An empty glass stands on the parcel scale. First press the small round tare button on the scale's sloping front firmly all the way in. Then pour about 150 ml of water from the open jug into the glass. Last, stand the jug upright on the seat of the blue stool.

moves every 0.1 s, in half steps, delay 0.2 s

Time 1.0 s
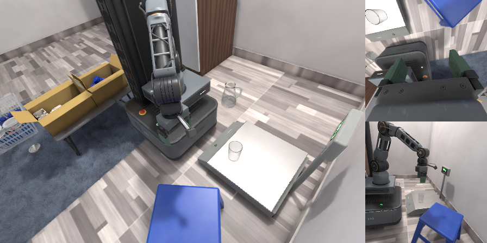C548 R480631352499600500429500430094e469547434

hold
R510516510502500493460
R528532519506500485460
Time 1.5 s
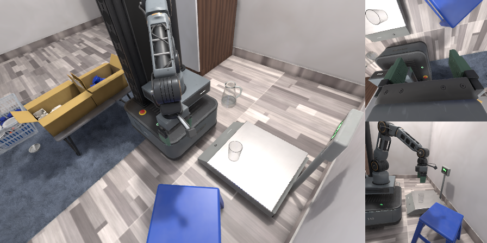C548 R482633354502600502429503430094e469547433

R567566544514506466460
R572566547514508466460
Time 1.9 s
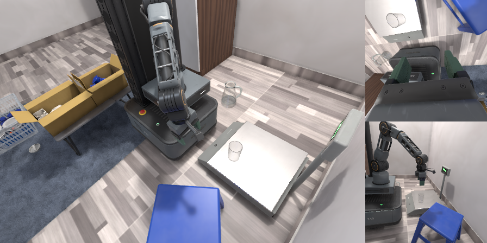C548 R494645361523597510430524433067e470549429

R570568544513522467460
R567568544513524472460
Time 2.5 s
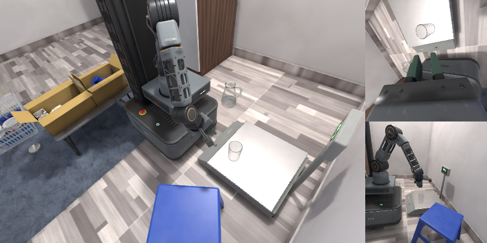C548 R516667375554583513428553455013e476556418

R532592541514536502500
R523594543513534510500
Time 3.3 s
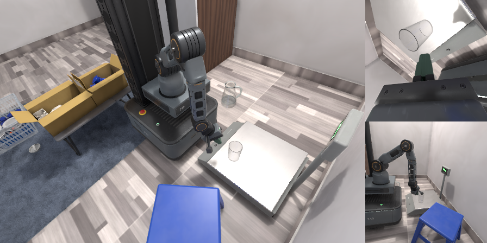C548 R526705393545589504411545503000e498578403

R483596566511518530500
R479594567509516528500
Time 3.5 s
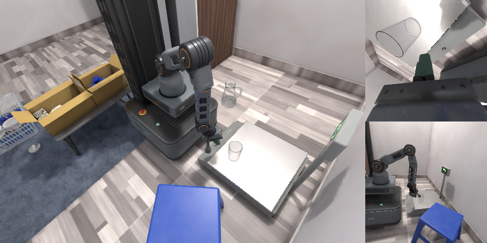C548 R525716399536593505407535511000e505586402

R478586563508514527500
R479574557506512524500
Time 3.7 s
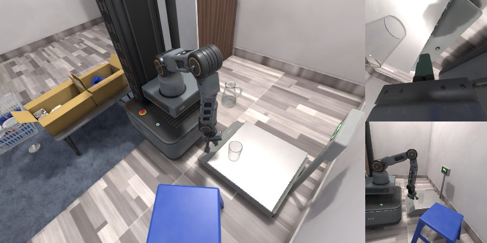C548 R524724404528596506405527517000e508590402

R482556545504508518500
R485540532503504513500
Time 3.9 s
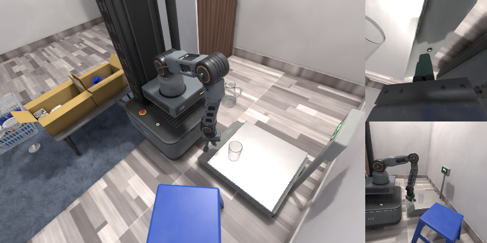C548 R521735411517598509404514524000e517602404

R491520517502502506500
hold
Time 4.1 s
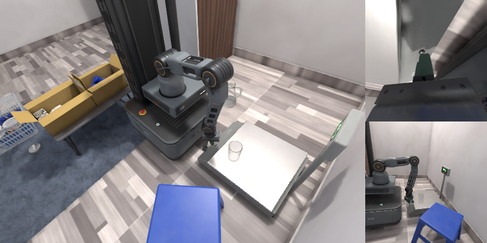C548 R520740415511599509404508526000e520606406

hold
R498502504
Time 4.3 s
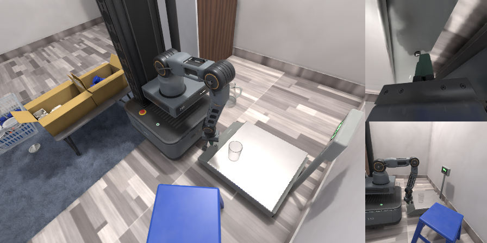C548 R519742417509599510404506527000e521607406

R499504506
R502506509
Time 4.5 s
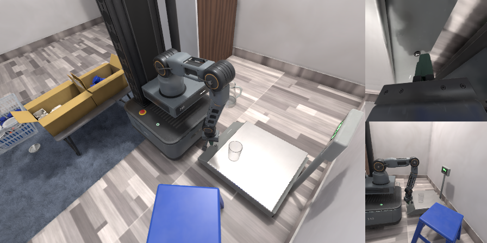C548 R519741417509599510404506527000e521607406

R502508509
R502508509
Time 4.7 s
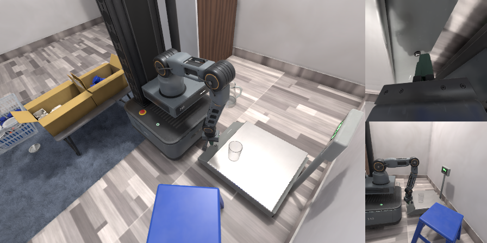C548 R520742417509599510404506527000e521607406

R501508512
R501508512
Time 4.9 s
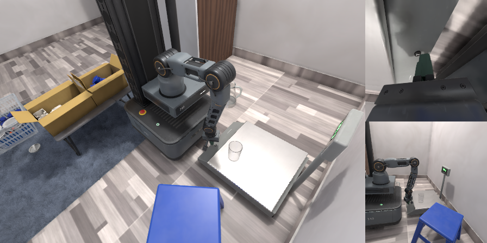C548 R520743417509599510404506527000e522608407

R502508509
R502508509
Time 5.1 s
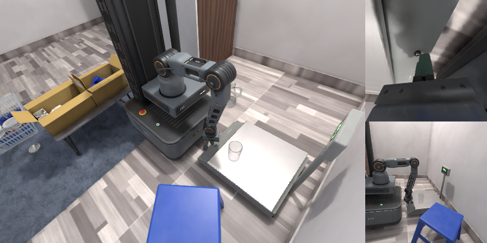C548 R521743418509599510404506527000e523609408

R503510510
R503510510
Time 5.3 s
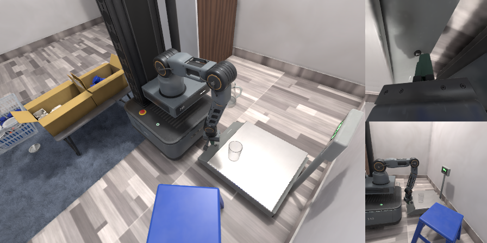C548 R521744419509599510404506527000e523609408

R502508509
R502506509
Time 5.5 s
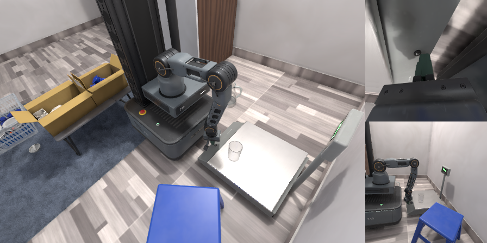C548 R522745420509599510404506527000e524611409

R502508509
R502508509
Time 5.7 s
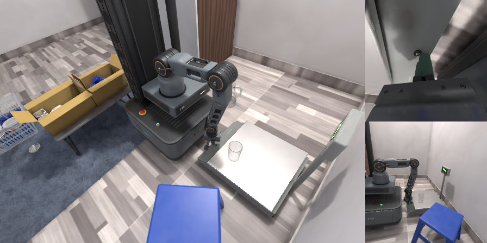C548 R523746420509599510404506527000e525611409

R502508509
R502508509
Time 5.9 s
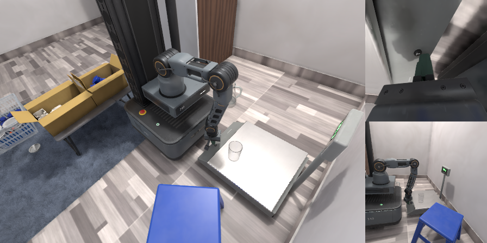C548 R523746421509599510404506527000e526612410

R501508507
R500508503
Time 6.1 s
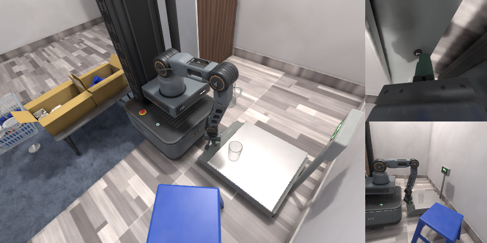C548 R524747421509599510404506527000e526613411

R500506500
R500506500
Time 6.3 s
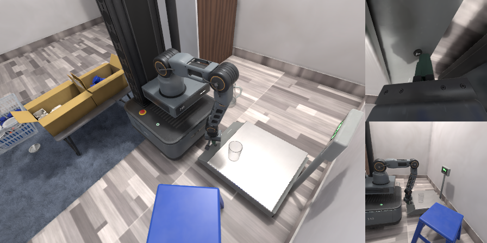C548 R524748421509599510404506527000e527613411

R498506501
R498508501
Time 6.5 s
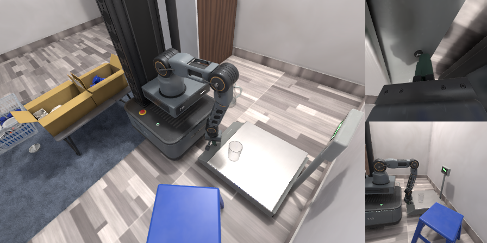C548 R524748421509599510404506527000e526613411

R498508501
R500510500
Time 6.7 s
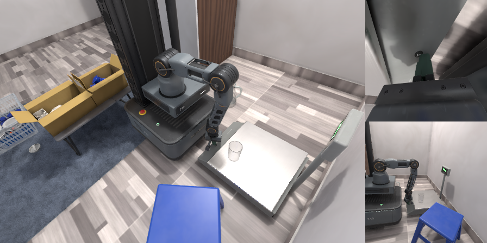C548 R524749421509599510404506527000e526614411

R500512500
R502514499
R497502502
hold
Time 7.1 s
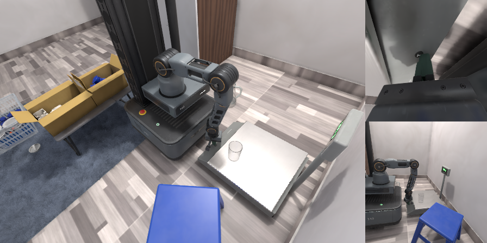C548 R524749421509599510404506526000e527614411

hold
hold
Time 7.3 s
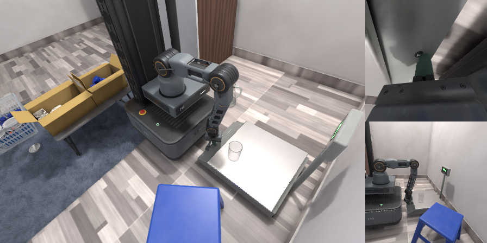C548 R524749421509599510404506527000e526614411

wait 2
R493484508
R493462513499500498500
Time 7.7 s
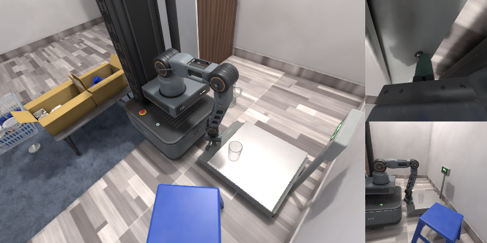C548 R524749421509599510404506527000e526614411

R511438517500494490500
R533424520502490483540
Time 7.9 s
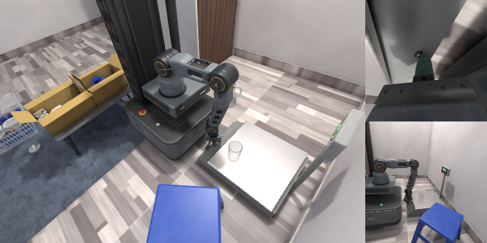C548 R524747421509599510404506527000e526613411

R554418524503486478540
R568420528503482475540
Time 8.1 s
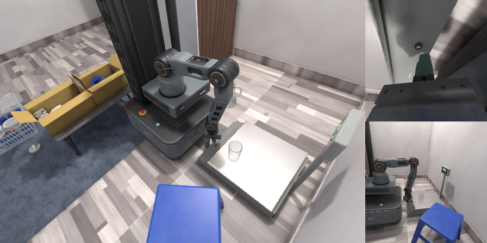C548 R526739423513599510404511524000e526602414

R573420535506478472540
R572422540509478473540
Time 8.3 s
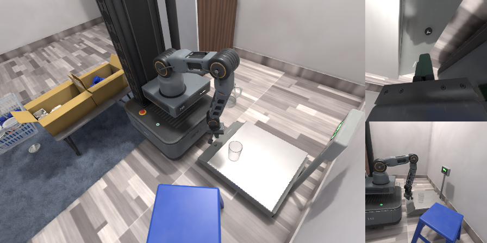C548 R532730425521597512404518519000e526594418

R571424549512476476540
R569426556514474476540
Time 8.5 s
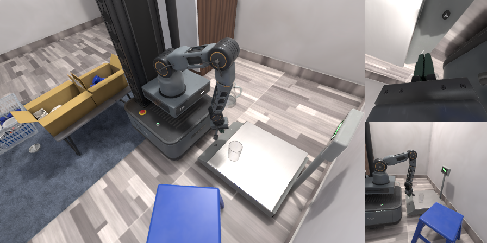C548 R540721428529594516405527512010e526587422

R568438561516472478540
R569450566515470481540
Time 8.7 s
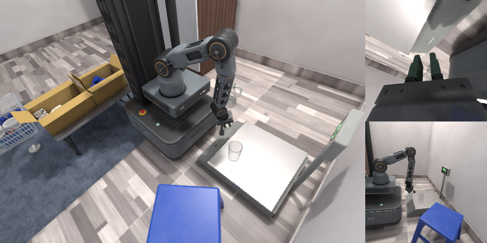C548 R548713433535591522406535505028e525581427

R568462571516468485540
R563470575516466488540
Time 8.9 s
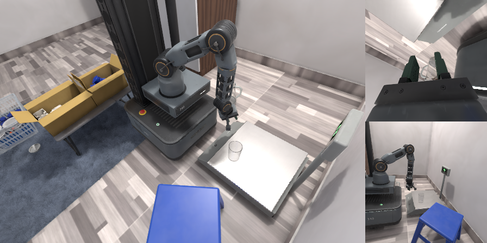C548 R554708437539588529409540499042e524579429

R559478579515466491534
R553484581515464493500
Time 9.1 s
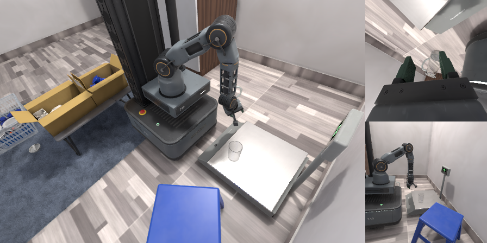C548 R563703446539583540412547489064e526577436

R547490583514464499500
R540494580511464501500
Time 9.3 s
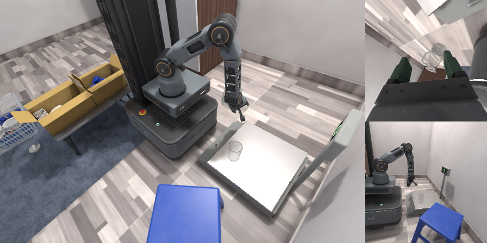C548 R569700455536579549416550481082e529578440

R534498583510464503500
R528502582506462505500
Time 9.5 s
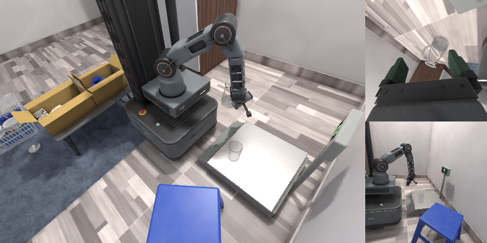C548 R573699461530577556418551474094e530579442

R523506578503462508500
R517508578499464508500
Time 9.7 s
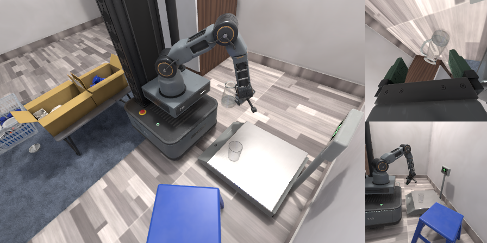C548 R578699471519575563422551463094e534583449

R513514576497464510500
R509516574495464509500
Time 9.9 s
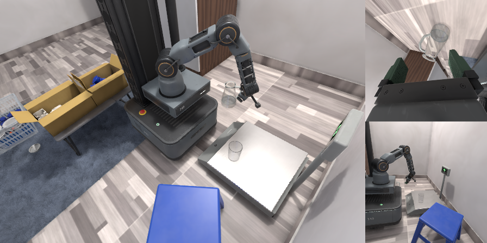C548 R580700480508575565427549453094e536586454

R507520571490466510500
R504522568487466510500
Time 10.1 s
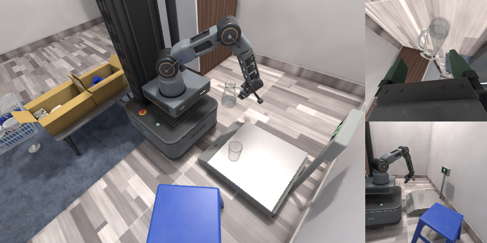C548 R582701487496576564432545442094e538590460

R502526564483468508500
R501526560481468508500
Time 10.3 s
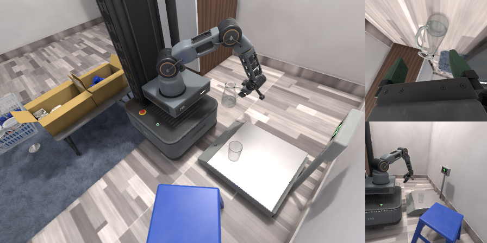C548 R582703495486579560438540433094e540594466

R501526557476470506500
R502530554475474504500
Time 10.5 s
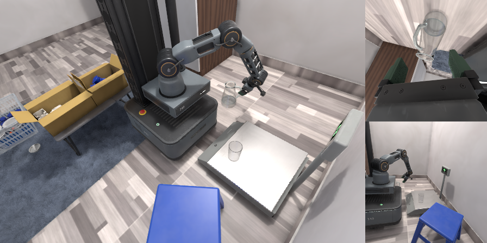C548 R583706501476582553446534423094e540599472

R502530554473476501500
R501528550470476498500
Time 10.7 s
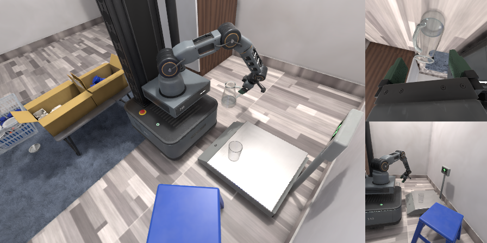C548 R583708506470584545452528417094e541601475

R503524546471480495500
R502522539475484494500
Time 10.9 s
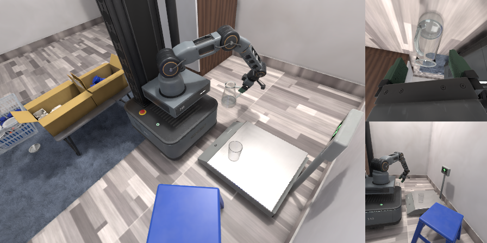C548 R584712513466589531462516409094e540609484

R501518530481488495500
R502512522486492495500
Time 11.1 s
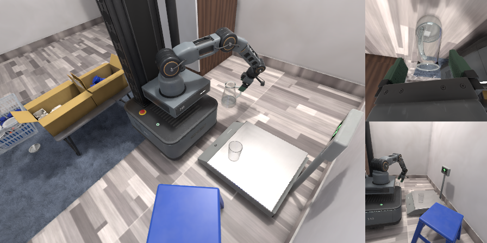C548 R584713516465591521467509406094e539611486

R500506510
R498502504499498498500
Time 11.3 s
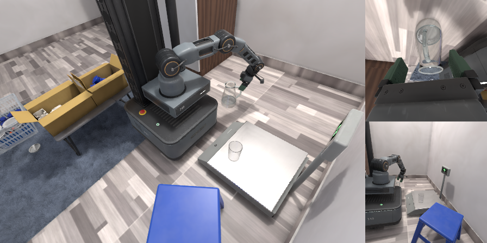C548 R585716520466593511473501404094e538616491

hold
hold
